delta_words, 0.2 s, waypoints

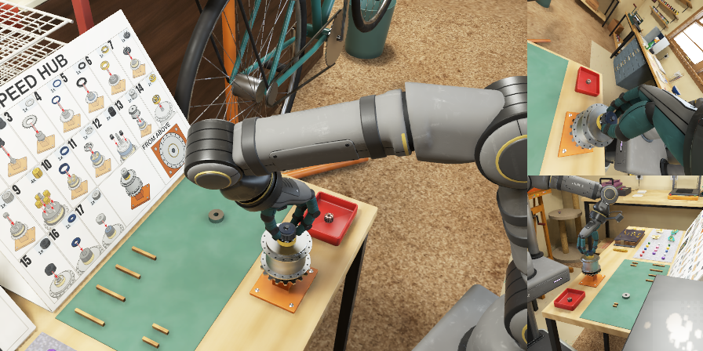R 36 598 537, 0 100 0, 89 0 45, 18, tips 13 23 104, 20 54 105, 5 54 105. Camera 722, 0 68 74, 100 -1 0

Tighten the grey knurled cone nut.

R up 1 cw 5 open 1t500499500i500501500m500501500
